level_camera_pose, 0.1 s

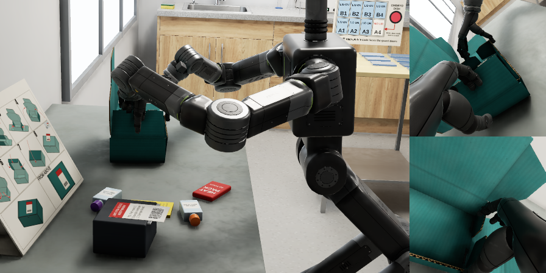R -158 564 1960, -11 98 -19, -99 -12 1, 96, tips 15 -19 119, 21 99 126, 6 112 123, -13 98 122, -28 97 106. L -160 511 1707, -1 97 22, 4 22 -97, 53, tips 15 -13 124, 24 -81 126, 6 -81 125, -10 -40 66, -22 -39 59. Base. Camera 1490, 1 30 95, 100 -4 0
R460641740489598481401488501096t500500500i500500500m500500500r500500500l500500500 L460628677499597522504522403053t500500500i500500500m500500500r500500500l500500500 B500500500

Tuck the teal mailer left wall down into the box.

R461643740492598481400492501094t500501501m499494502r500501500l500502499 L459631685500598521501521402053m501499501
